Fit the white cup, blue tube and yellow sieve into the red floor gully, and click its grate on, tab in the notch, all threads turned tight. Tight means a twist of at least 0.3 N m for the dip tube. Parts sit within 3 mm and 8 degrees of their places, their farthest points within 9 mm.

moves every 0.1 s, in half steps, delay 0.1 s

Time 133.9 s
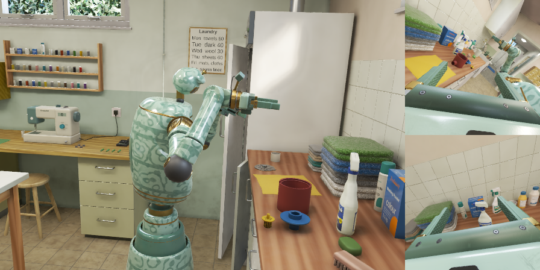C512 R568533538599508485485499401110e484584511 L546560677537507407416460464110e504621753

hold
L504504504501500501500
L512510508507498504500
L525520517515498508500
R497498500 L540532525521496513500
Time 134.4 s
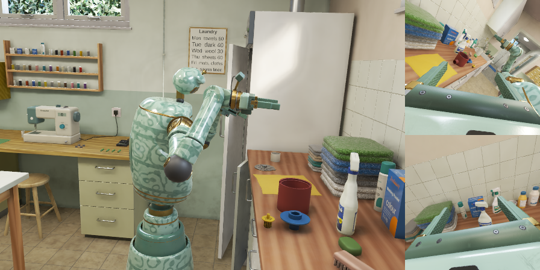C512 R568533538599508485485499401110e484584511 L548562678537511408417460462110e504620754

L550542531526496516500
L554544535531494517469
L556546537531494517500
L554546538529494518500
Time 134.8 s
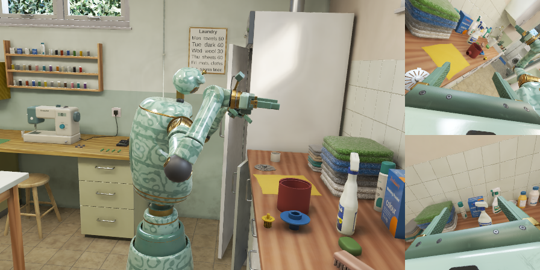C512 R568533538599508485485499401110e484584511 L559571685538533413423459451083e505611761

L554546538529494518500
L556546539532494518500
L556546539532494518500e526452504
L553544540531492517500
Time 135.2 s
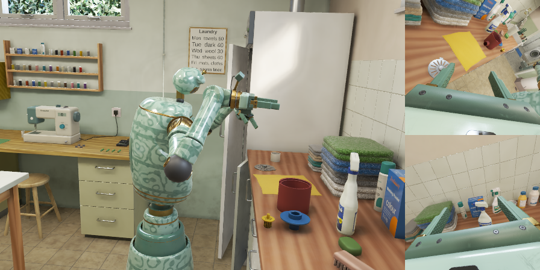C512 R568532538599508485485499401110e484584511 L572582693535556425430462439079e508601765

R500500500 L554544538531492517500
L554544538532494518500
L554544538532494518500
L553544540531494517500
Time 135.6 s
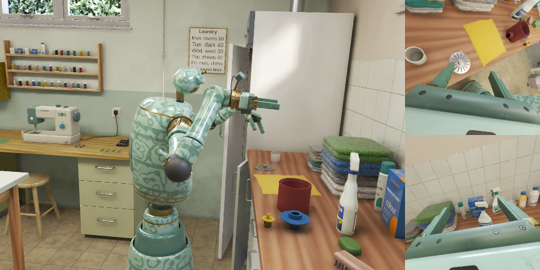C512 R568533538599508485485499401110e484584511 L583592701529576442438468428079e514591765

L553544540531494517500
L554544538531494517500
L554542538531494517500
L553542537531494517500
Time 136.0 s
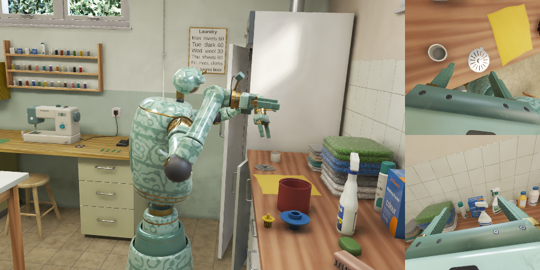C512 R568533538599508485485499401110e484584511 L595602710520590462445478420079e522581760

L553544537531494517500
L551548535531494517500
L549548536531496517500
L544546532529496515500
